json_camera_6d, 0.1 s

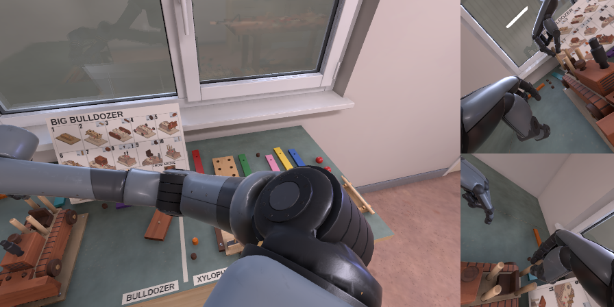R -559 109 570, -7 71 70, -96 -24 15, 1, tips 17 37 123, 24 54 125, 6 55 124, -14 43 57. L -651 260 475, -8 48 87, 24 86 -45, 35, tips 17 -11 123, 27 -81 125, 6 -44 75, -13 -41 67. Base. Head -58 42. Camera 637, 0 -74 -67
{"right": {"position": [-0.559, 0.109, 0.570], "rotation": [-0.279, 0.661, -0.696, -0.958, -0.243, 0.152], "gripper": 0.001, "thumb": [0.017, 0.037, 0.123], "index": [0.024, 0.054, 0.125], "middle": [0.006, 0.055, 0.124], "ring": [-0.014, 0.043, 0.057]}, "left": {"position": [-0.651, 0.260, 0.475], "rotation": [0.969, -0.171, 0.181, 0.236, 0.860, -0.453], "gripper": 0.035, "thumb": [0.017, -0.011, 0.123], "index": [0.027, -0.081, 0.125], "middle": [0.006, -0.044, 0.075], "ring": [-0.013, -0.041, 0.067]}, "base": [0.000, 0.000, 0.000], "head": [-1.011, 0.732]}

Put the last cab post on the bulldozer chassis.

{"right": {"position": [-0.559, 0.111, 0.571], "rotation": [-0.278, 0.661, -0.697, -0.958, -0.243, 0.152], "gripper": 0.000, "thumb": [0.018, 0.056, 0.116], "index": [0.023, 0.043, 0.120], "middle": [0.006, 0.045, 0.119], "ring": [-0.013, 0.043, 0.057]}, "left": {"position": [-0.651, 0.260, 0.475], "rotation": [0.969, -0.171, 0.181, 0.236, 0.860, -0.453], "gripper": 0.035, "thumb": [0.017, -0.010, 0.123], "index": [0.026, -0.080, 0.125], "middle": [0.006, -0.043, 0.075], "ring": [-0.013, -0.041, 0.067]}, "base": [0.000, 0.000, 0.000], "head": [-1.011, 0.732]}
